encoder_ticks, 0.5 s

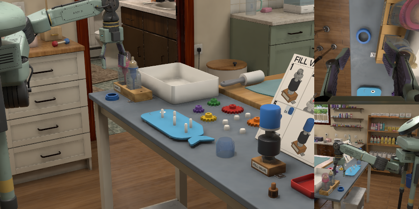R joints -60 112 80 85 -112 -101 70, 742 121 150, 0 0 -100, 98 -18 0, 70. Torso joints 612. Base. Camera -526 -1540 642, 64 71 -31, 73 -68 -3
1369,3327,2957,3021,775,896,2849,70,612,0,0,2048

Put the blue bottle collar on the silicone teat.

1364,3351,2980,3021,751,917,2211,70,611,0,0,2048
